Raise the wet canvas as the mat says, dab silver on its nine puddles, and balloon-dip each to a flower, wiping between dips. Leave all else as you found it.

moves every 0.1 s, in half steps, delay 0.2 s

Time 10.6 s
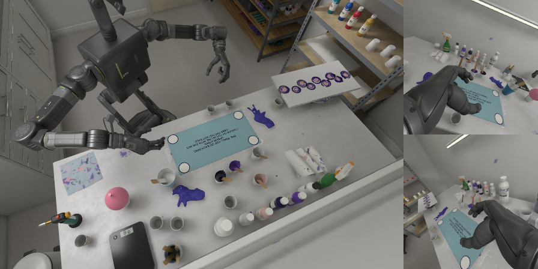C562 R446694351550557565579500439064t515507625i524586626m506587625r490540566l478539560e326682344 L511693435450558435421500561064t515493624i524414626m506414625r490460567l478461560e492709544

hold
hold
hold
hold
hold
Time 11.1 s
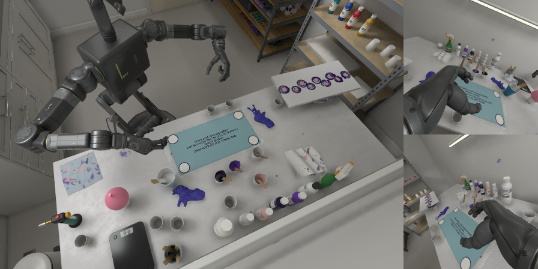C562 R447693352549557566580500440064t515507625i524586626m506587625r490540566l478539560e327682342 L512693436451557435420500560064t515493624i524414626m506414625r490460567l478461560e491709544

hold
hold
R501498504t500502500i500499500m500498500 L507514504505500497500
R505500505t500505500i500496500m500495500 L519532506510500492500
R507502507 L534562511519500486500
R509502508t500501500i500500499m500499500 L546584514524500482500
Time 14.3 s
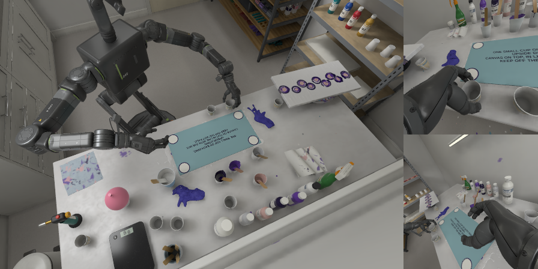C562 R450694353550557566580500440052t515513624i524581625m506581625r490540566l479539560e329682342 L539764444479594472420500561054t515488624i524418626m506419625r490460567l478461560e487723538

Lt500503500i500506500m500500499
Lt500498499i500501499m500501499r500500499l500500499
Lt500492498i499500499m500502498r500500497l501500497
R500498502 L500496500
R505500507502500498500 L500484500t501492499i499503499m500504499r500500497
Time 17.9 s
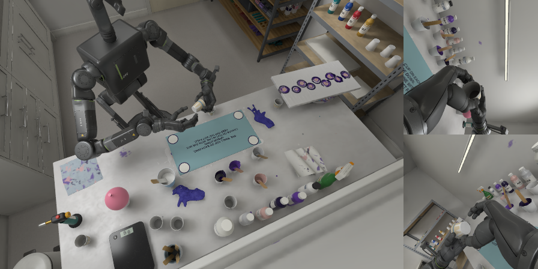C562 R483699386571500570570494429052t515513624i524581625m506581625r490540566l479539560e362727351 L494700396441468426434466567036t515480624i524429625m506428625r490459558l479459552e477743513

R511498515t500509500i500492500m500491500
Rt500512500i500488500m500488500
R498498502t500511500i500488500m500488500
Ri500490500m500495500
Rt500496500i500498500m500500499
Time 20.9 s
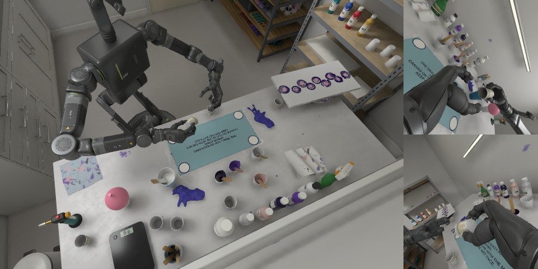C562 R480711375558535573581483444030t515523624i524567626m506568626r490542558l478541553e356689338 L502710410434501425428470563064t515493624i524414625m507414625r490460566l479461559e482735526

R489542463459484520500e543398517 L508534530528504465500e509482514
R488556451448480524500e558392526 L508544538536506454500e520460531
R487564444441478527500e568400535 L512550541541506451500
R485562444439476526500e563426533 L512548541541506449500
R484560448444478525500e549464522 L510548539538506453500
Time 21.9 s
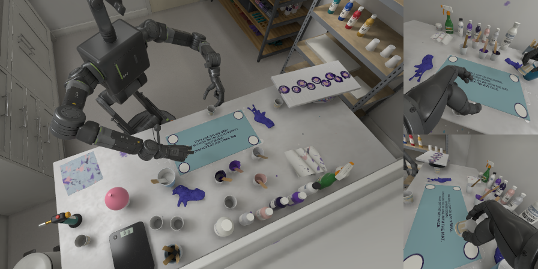C562 R473738351517593533598487485029t515523625i524567625m506568625r490542558l478542552e376654345 L508733426456575451419491558064t515493624i524414625m507414625r490460566l479461559e489720537

R492538470464486515500e527506508 L503530523523504470500
R493520482478492508500e515502505 L501514513512502482500
L499506506506502493500
hold
hold
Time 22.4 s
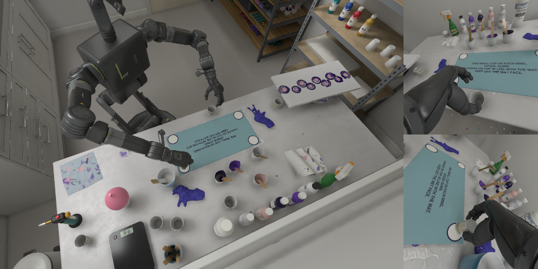C562 R470750341500600501600500501029t515523625i524567625m506568625r490542558l478542552e383656346 L511743433479594472420500560064t515493624i524414625m507414625r490460566l479461559e489718538

hold
R498508502 L498512500
R498518502 L496528499
R500536502 L496554499
R500546502 L496570499
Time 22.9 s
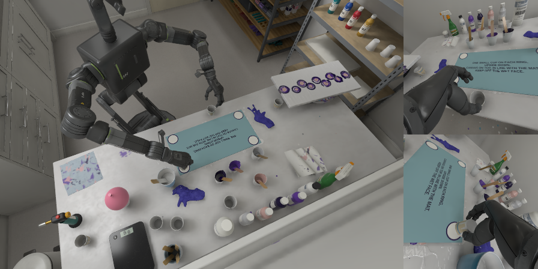C562 R470751341500600500600500501029t515523625i524567625m506568625r490542558l478542552e383656346 L511745433479594473420500561064t515493624i524414625m507414625r490460566l479461559e489718538

R500550502 L496578499
R500542502500500500500 L496568499
R500528500 L496548501
R498518502t499506499i500499500m500496499 L498528502t500496500i500504500m500503500
Rt500502500m500499500 L500510502t500490500i500510500m500508500
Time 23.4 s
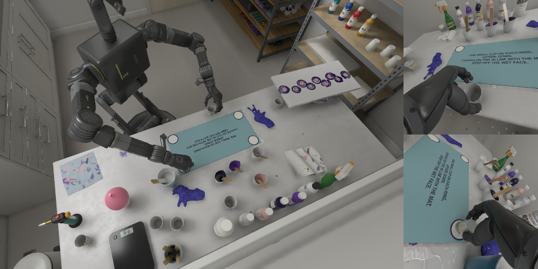C562 R470761341500600500600500501029t515523625i524567625m506568625r490542558l478542552e386663346 L510761433479594473420500561064t515493624i524414625m507414625r490460566l479461559e485724539

Rt500499500i500501500m500501500 Lt500487500i500513500m500512500
Rt500499500i500501500m500501500 Lt500488500i500512500m500512500
Rt500498500i500502500m500502500 L498498500t500490500i500510500m500511500
Rt500498500i500503500m500503500 Lt500499500i499499500m500499500
Rt500495500i500507500m500507500r500500501l500499501 Lt500494499i499500500m500499499r500500498l500499499
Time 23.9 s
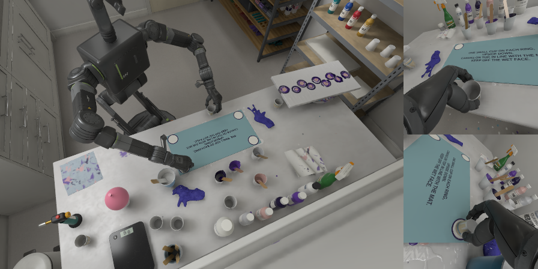C562 R470763341500600500600500501032t515521625i524568625m506569625r490542558l478542552e387664346 L510764433479594473420500561042t515483625i524426625m507425625r490460566l479461559e484725539

Rt500493500i500509500m500508500r500499504l500498504 Lr500500497l501500497
Rt500496500l500500503 Lt500492498i500505499m500504499
Rr500500504l500500503 Lt500494499m500506499r500500497l501499497
Rr500501503l500500503 Lr500500497l500500498
Rr500500502l500500502 Lm499504500l500500498
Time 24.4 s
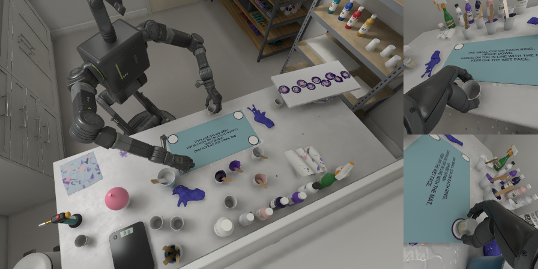C562 R470763341500600500600500501048t515515625i524577625m506578625r490541561l478540555e387665346 L510764433479594473420500561041t515481624i524426625m507424625r490460563l479461556e484725539

R498494500r500500502 L498496500r500500497l500499498
R498482500l501500501 L498482500
R498462502r500500502 L498466500
R499436504504502499500r500499501 L498438500498500502500t501493499r500499498l500499499
R500414508509504496500t500498500i500503500m500502500r500499501l500499501 L496420497495498505500
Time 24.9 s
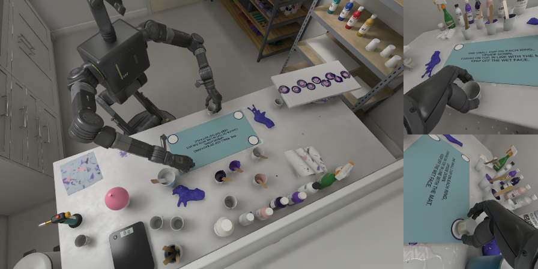C562 R470761341500600500600500502048t515515625i524578625m506578625r490541564l478540558e387664346 L510762433479594473420500561039t515481624i524427625m506426625r490460559l479460553e485725539

R502408519522510490500 L493410486486498518500
R503414533538514483500m500502500 L489414473477496530500i499504500m500503499r499499499
R506422542552520478500 L486422460467496540500
R504428548558522475500 L483428454462494547500
R506430552561524474500 L479432451459494551500
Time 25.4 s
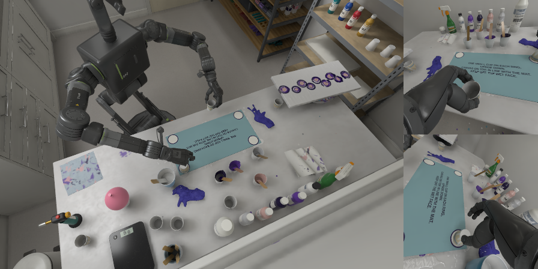C562 R472742346508598517600493494052t515513625i524580625m506580625r490540566l478539559e378657344 L509744429468587463419496559038t515480624i524428625m506427625r490458557l478459552e488721538

R505434554561524472500 L479432453459494553500
R507432555561524472500e444550482 L477432452459494553500
R507434555561524472500e454552486 L479434453459492553500
R509434557561524472500e457558489 L478436450459492551500
R507438557561524474500e463578490 L478438450459492551500
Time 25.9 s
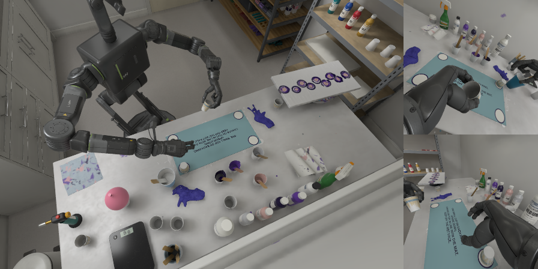C562 R475725360535575556593481467052t515513625i524581625m506581625r490540566l478539559e363667339 L503726417441550437421481559037t515480624i523428625m506427625r490458557l478459552e487726532

R507440557561524474500e464600495 L476438450459494551500t499494499m500503499e480540459
R507442557558522475500 L475440452459494549500
R507440557556522475500 L477440452460494547500
R507444557556522475500 L475444454462494545500
R507452546548520477500 L477452461470494539500
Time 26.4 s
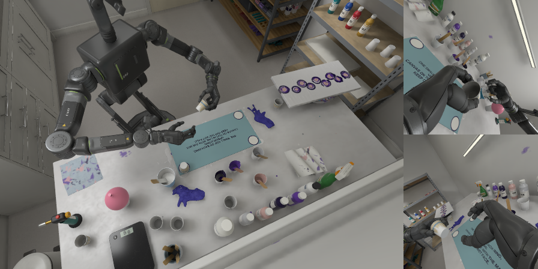C562 R478708376562528574578486440052t515513625i524581625m506581625r490540566l478539559e354692338 L497708403435495425429469564037t514479624i523428625m506427625r490458557l478459552e481737520

R505462536538516483500 L482460470476496530500
R504474521523510488500 L489476483486498518500
hold
L500496502498498502500
L498498502
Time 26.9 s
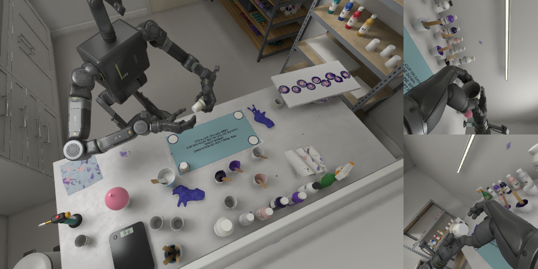C562 R480699382572500569569494428052t515513625i524581625m506581625r490540566l478539559e355713343 L494700396441468426435466567036t514479624i523429625m506427625r490458557l478459552e476743512

hold
hold
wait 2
R499498504 Lt501494500
L497498504
R497496504
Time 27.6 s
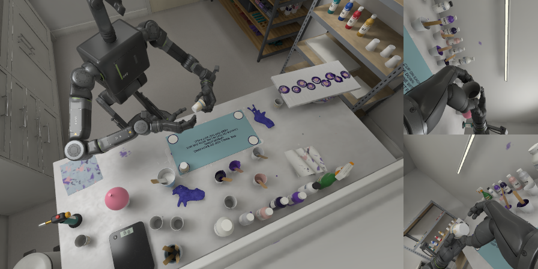C562 R480699382572500570570494428052t515513625i524581625m506581625r490540566l478539559e355713344 L494700396441468426434466567036t514479624i523429625m506427625r490458557l478459552e476743512

R497496504 Li500504499m500504500
L500498502
hold
R501498504
R508498512
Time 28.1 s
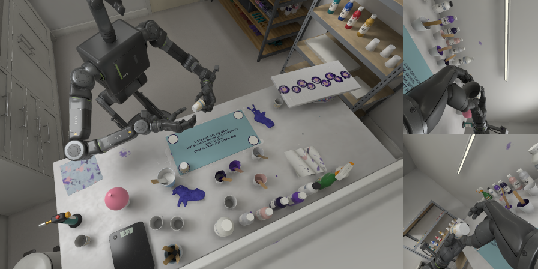C562 R480699383572500570569494428052t515513625i524581625m506581625r490540566l478539559e355713344 L494700397441468426434466567036t515479624i523429625m506428625r490458557l478459552e476743513

R516498520
R528498532e540522512
R535498536e548524514
R532498535e544520513
R521496525t500505500i500496500m500496500e531510508
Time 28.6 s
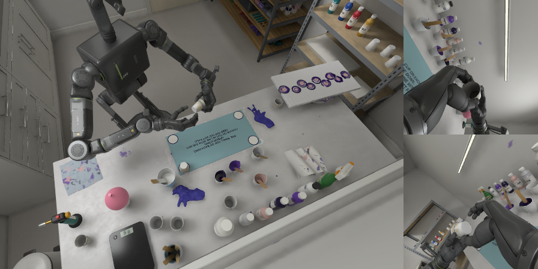C562 R483699386572500570570494428052t515513625i524581625m506581625r490540566l478539559e359715344 L494700397441468426434466567035t515479624i523429625m506428625r490458557l478459552e476743513

R509496514t500510500i500490500m500490500
Rt500512500i500488500m500488500
Rt500512500i500488500m500488500
Rt500501499i499500500m500499499l501500500
Rt500505498i499501499m500499498r500500498l501500499
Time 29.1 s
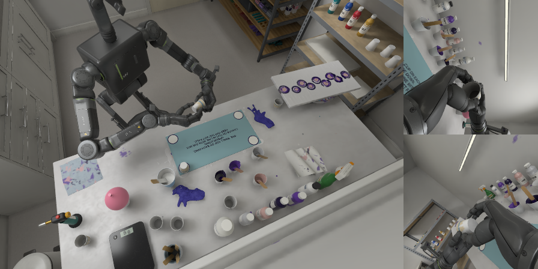C562 R488699391572500570570494428036t515521625i524572625m506572626r490540566l478539559e366718346 L494700397441468426434466567035t515479624i523429625m506428625r490458557l478459552e476743513

Rt501506498i499501499r500500497l501500497 Lt501495499i500502500m500502499
Rt500508499i500497500m500496500 Lt500499500i500501500m500501500
Rt500506499m500496500r500500497 Lt500501500i500499500m500499500
R498498500i500497500r500500497l500500498 Lt500502500i500498500m500499500
Rt500506499m500495499l500500498 Lt500503500i500497500m500498500
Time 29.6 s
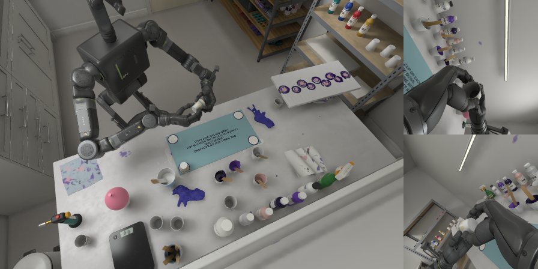C562 R488699391572500570570494428031t515524624i523570625m506571625r490540563l479539557e366718346 L494700397441468426434466567035t515479624i524429625m506428625r490458557l478459552e476743513

Rt500507499i500497500r500500497l500501498 Lt500503500i500497500m500497500
Rl501501498 Lt500506500i500493500m500493500r500500502l500500502
Ll500500503
Ri500498499r500501498l500501498 Li500495500r500501506l500500503
Lm500498500l501502504
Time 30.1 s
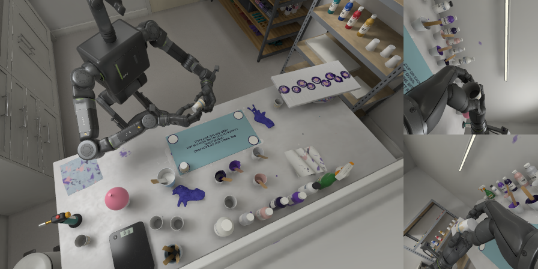C562 R488699391572500570570494428030t515524624i524569626m506570626r490540559l479540554e366718346 L494700397441468426434466567047t515485625i524423625m506422625r490458558l478459553e476743513

Li500498500r500500503
Rr499502499 Lr500500502l501501503
R496498499 L499498504r500500502
R487498491 L503498507l500500502
R475502483498498502500 L509500514
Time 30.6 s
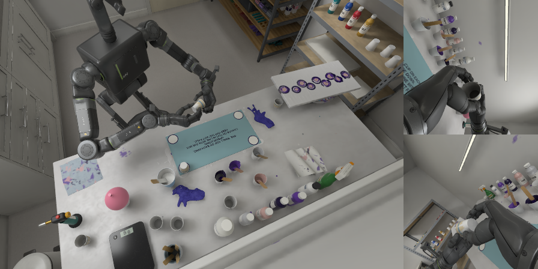C562 R488699391572500570570494428030t515524624i524568625m506570626r490542557l478541552e366718346 L494700397441468426434466567053t515487624i524419625m506419625r490459564l479461558e476743513

R462512474487494505500 L518502524502500498500r500501501
R456524477475490511500 L524502533503500495500t500504500i500496500m500496500
R456538485460484516500 L530498545507500487500t500505500i500495500m500494500
R458550495450480522500 L528494551510502480500t500505500m500495500
R461556500444476525500 L529488557516502473500
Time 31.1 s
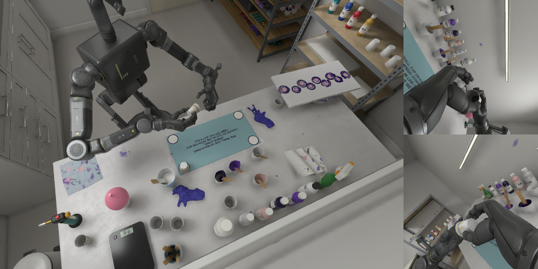C562 R481703386569511572573490432030t515524624i524568625m506570626r490543557l478541552e358712343 L498700401441470425433466567056t515489625i524417625m506417625r490460566l478461560e477743516

R461558502444476525500 L525486558519502465500
R460560504442476525500 L523482558522500462500
R460562506442476525500 L519482557523500460500
R460562506441476527500 L517482557523502460500
R462562506441476527500 L519482557523502460500
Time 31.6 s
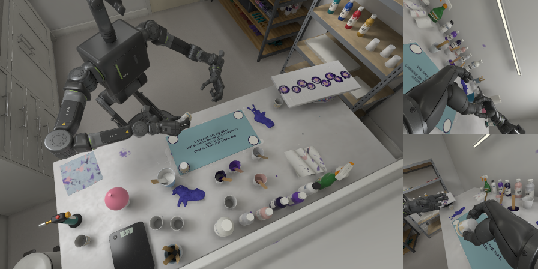C562 R470720386546559567588479457030t515524624i524568625m506570626r490543557l478541552e356678337 L504699416436501423425476562063t515492625i524414625m506414625r490460566l478461560e484732529

R462562506441478527500e559382531 L519482557524502462500
R462564508441478527500 L519482557524500462500
R460564508441476527500 L517482555523502460500
R462564508442476525500e577430544 L516482552522502462500
R462562508444476525500e570456537 L513484548519502465500
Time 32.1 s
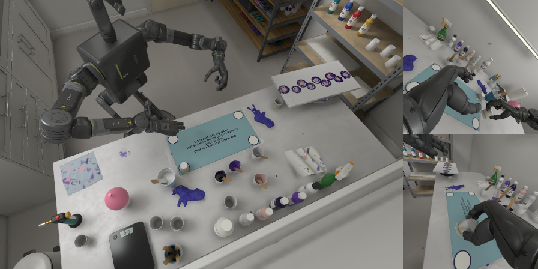C562 R461735387522589540597484481030t515524624i524568625m506570626r490543557l478541552e366656342 L509697428440532427421488560063t515492625i524414625m506414625r490460566l478461560e488722537

R463558509450480522500e563478529 L510486539518500471500
R470546508459484518500e554492523 L507490528513500478500
R480530506473490511500 L503492517509500486500
R491514504487494505500
hold
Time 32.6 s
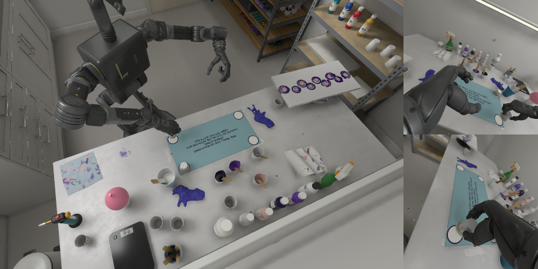C562 R453749387502600503600498501030t515524624i524568625m506570626r490543557l478541552e381646350 L513695438450556433420499559063t515492625i524414625m506414625r490460566l478461560e489712544

hold
Rt501506499i499497499m500495498
hold
hold
hold
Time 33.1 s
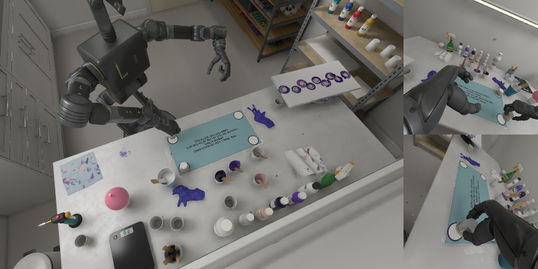C562 R452750387500600500600500503030t516524625i523568625m506569625r490543557l478541552e384646351 L513695438451557434420500559063t515492625i524414625m506414625r490460566l478461560e489712544

R496498497 L496496499
hold
hold
Rt499507499i500498500m500496499
hold
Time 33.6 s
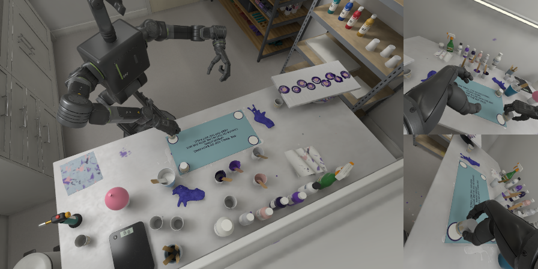C562 R452750387500600500600500503030t516524625i523568625m506569625r490543557l478541552e384646351 L513695438451557434420500559063t515492625i524414625m506414625r490460566l478461560e489712544

hold
R498504500
R498512500e497522487
R498528498e497546477
R498542498e496566471
